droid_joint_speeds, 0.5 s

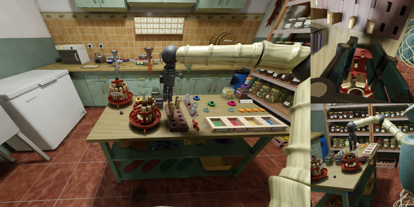R joints 131 44 65 109 -61 -87 -22, 665 -171 182, 0 0 -100, -98 19 0, 27. Torso joints 400. Base. Head -9 33. Camera 138 -14 489, 83 -13 -54, -16 -99 0

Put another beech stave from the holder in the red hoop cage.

[-0.07, 0.11, -0.07, 0.15, -0.14, 0.10, -0.09, 0.76, 0.000, 0.000, 0.000, 0.000, 0.00, 0.00]
